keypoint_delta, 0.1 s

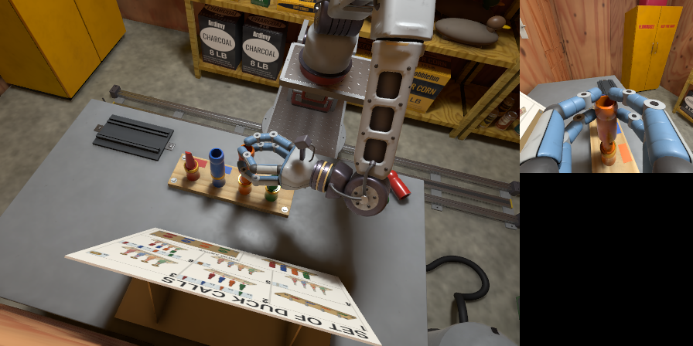R 9 542 390, -88 18 44, 45 1 89, 8, tips 19 -14 144, 18 10 143, -18 22 147, -18 -23 147. Camera 1583, 5 85 53, 100 -6 0

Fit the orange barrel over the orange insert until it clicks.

R500518500502500504498500496t500500500i500499500m500487496r500512496
